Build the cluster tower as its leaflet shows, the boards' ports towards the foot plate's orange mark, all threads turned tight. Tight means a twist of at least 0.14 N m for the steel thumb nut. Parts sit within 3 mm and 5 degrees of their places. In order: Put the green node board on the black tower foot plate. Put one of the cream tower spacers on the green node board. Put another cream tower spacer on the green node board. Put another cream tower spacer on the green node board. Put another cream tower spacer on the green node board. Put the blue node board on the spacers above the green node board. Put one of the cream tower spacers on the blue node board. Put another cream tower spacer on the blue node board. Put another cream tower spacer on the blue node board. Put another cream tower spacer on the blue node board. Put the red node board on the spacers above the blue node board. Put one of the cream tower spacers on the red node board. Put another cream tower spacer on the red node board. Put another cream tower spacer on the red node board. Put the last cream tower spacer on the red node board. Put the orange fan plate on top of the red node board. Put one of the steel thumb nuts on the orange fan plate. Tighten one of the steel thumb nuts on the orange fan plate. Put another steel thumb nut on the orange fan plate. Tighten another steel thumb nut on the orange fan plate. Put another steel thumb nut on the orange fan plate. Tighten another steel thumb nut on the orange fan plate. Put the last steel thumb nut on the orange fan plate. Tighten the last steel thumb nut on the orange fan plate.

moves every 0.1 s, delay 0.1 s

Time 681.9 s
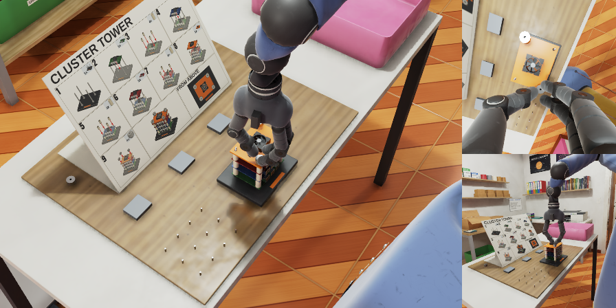C552 R517730437498600500598502483003t500486676i515512678m485512678e601599492

R500499497500452500500e503497499
R500499497500452500500
R500498497500452501500e502498498
R500499498500452501500
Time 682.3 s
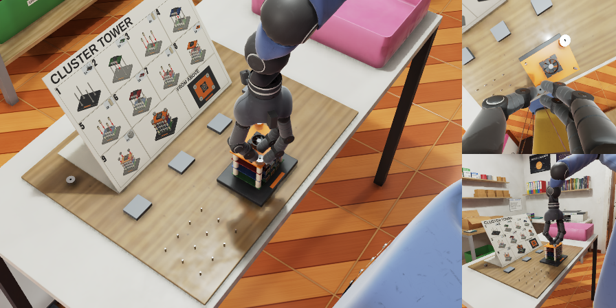C552 R517730436499600499581501559004t500486677i515512678m485512678e601598491

R501499498500452500500e502497498
R501499498500452500500
R501498498500452500500e501496498
R501499498500452500500
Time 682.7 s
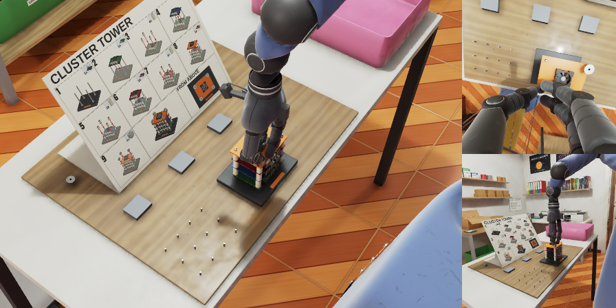C552 R518730436500600498531502595004t500486677i515512678m485512678e601596489

R501499499500452501500e501496497
R501500499500452501500
R501501499501458500500
R501504499501469500500
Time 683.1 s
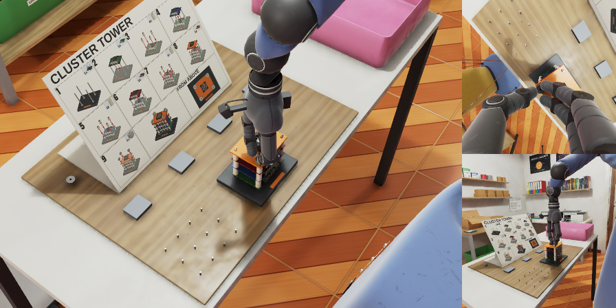C552 R519730436500600498462502592004t500486677i515512678m485512678e601594488

R500506499500481500500
R500506499e499503502
R500504498
Ri500501501
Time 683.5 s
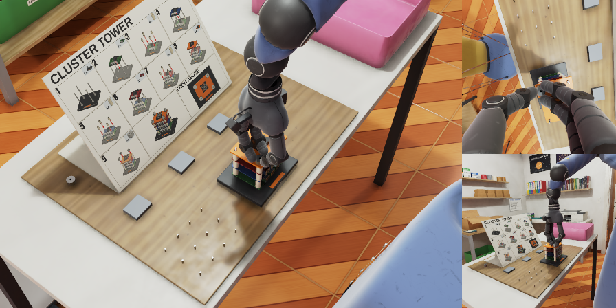C552 R519732436501600499441502581004t500486677i515512677m485512678e599594488

hold
hold
R500501499500512500500t500501500
R500501499500525500500i500501501
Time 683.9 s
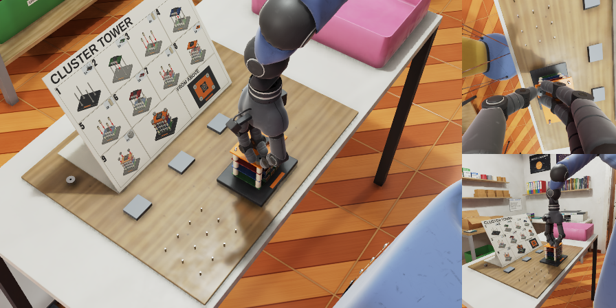C552 R518733436500600499446501584004t500485677i515512678m485513678e600595488

R499502499500536499500e501507506
R499502498500544499500
R499501498500548499500i500502501e501507506
R499502499500549500500m500499500
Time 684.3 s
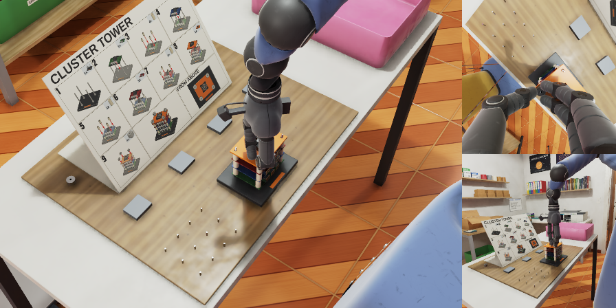C552 R518733436500600498503502600004t500486677i515512678m485513678e600597490

R499502499500549500500e502507506
R500501499500549500500i500503501
R500501499500549499500e500507505
R499502500500549499500
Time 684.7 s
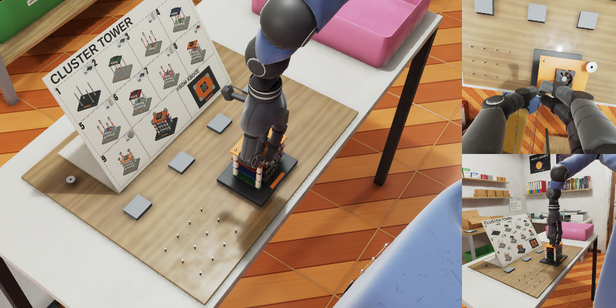C552 R517733436499600499567502574005t500485677i515512678m485513678e600599491

R499502500500549499500i500503502e499506504
R500501500500549500500t500502500m500498500
R500501500500549500500e501506504
R501501500500549500500
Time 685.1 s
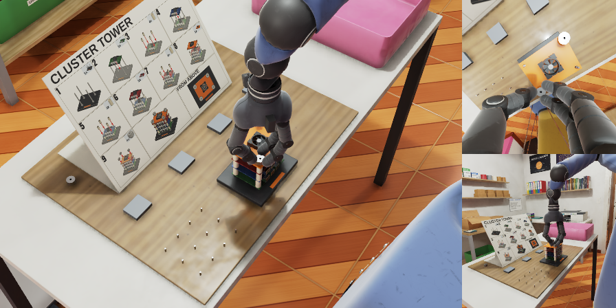C552 R517733436498600500599502512006t500485677i515514679m485513678e600600492

R500501500500549499500t500502499e500506504
R500501500500550499500
R501501500500550499500i500499499m500498499e499506504
R501501500500549500500t500502499
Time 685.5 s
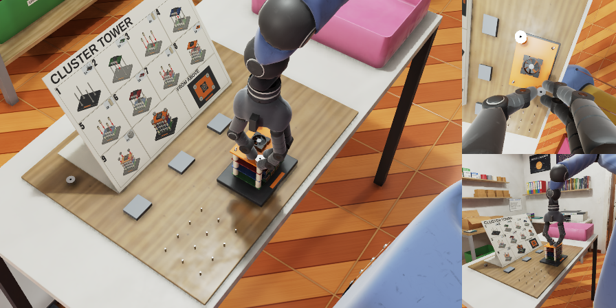C552 R517733437499600501583501444006t500486677i515515679m485513679e600602493

R501501499500549500500i500498499m500497499e500505504
R502501499500549499500i500498499
R502500499500549499500t500503499i500498499m500497499e499505503
R501501499500549499500i500497499
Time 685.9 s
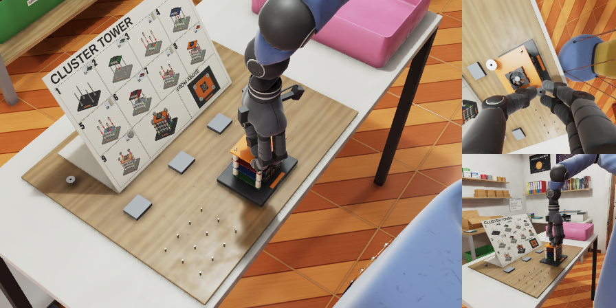C552 R518733437500600501526501404006t500485677i515514679m485513678e599603494

R502501499500549500500i500497499e501506503
R502500499500549500500
R502500498500549499500i500497498e501506504
R501501498500549499500i500496498
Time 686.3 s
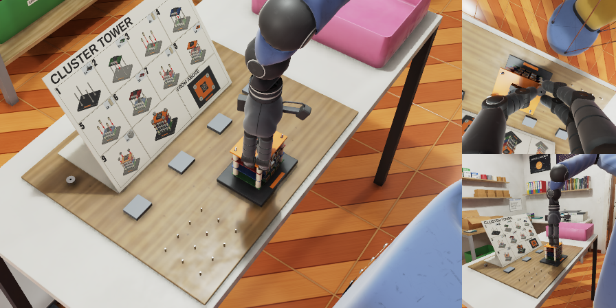C552 R518733437501600501449501414005t500486677i515514678m485513678e599605495

R501501498500549499500e500506504
R501500498500549500500m500496499
R501500497500549500500i500496499e502507505
R501500497500547499500
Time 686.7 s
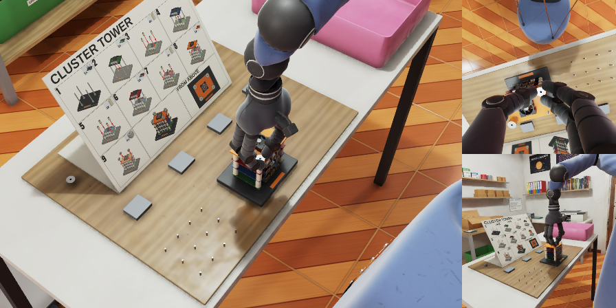C552 R519733437501600501408501460005t500486677i515514678m485513678e599607496

R501500497500544499500e502506504
R500498498500531500500t500504499i500495498m500496498
R500495498500509500500
R500494499500486500500m500496498
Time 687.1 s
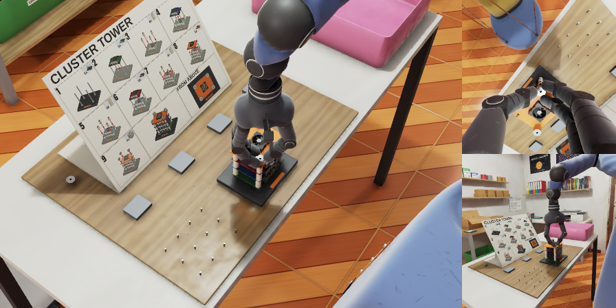C552 R519732436501600500400501497001t500488676i515511677m485511677e599608497

R500495500500467500500e504495499
R500497500500456500500t500499500i500500501m500499500e503494498
R499498499500453500500t500497501i500501501m500501501
R499499499500452500500i500501501m500502501e502498499
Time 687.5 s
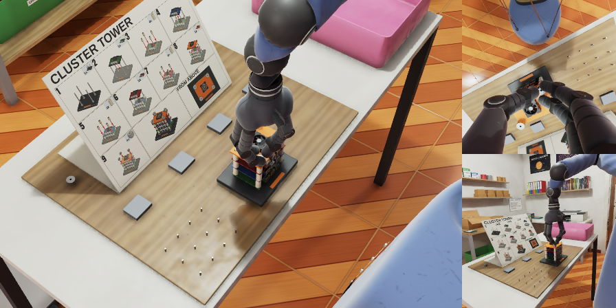C552 R519731437501600501421502438000t500487676i515511678m485510677e600605496

R499499499500452500500i500502501m500503502
R499499499500452501500m500504501e502497497
R499499498500452501500i500501500m500505502
R499499498501452500500
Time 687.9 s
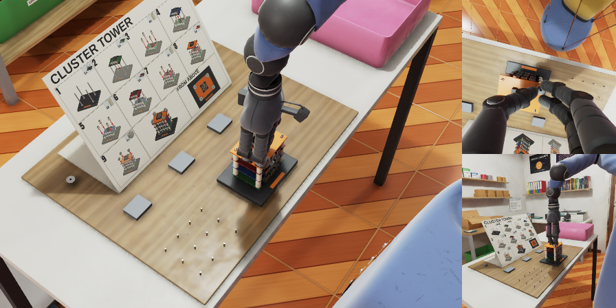C552 R518731437500600501481501402003t500486677i515512678m485511678e600603494

R499499499501452500500m500505502e501498499
R498499499500453500500m500501500
R498499498500453500500m500499499e503498500
R499499498500452501500
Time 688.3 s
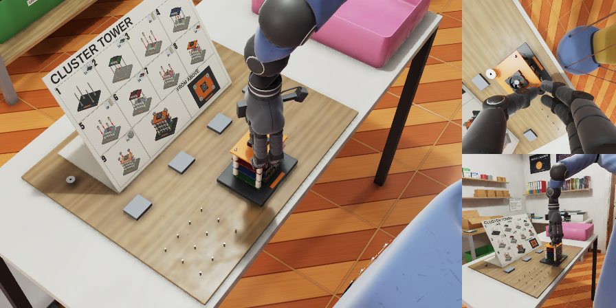C552 R518731437500600501542501409004t500486677i515512678m485514678e600602493

R499499498500452501500e504497499
R499499498500453500500
R499499497501452500500
R499499497501452501500e503499499
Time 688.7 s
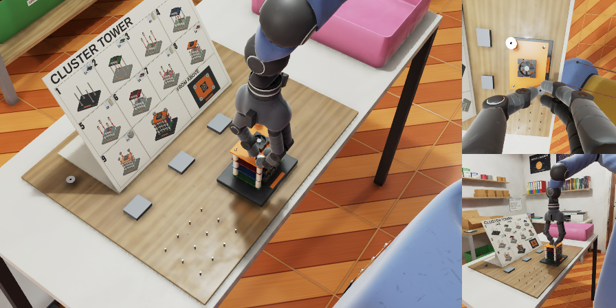C552 R517731437499600501595501467004t500486677i515512678m485513678e600601493

R499499498500452501500
R500499498500452500500e504498499
R500499498500453500500
R500498497500453500500e502497498
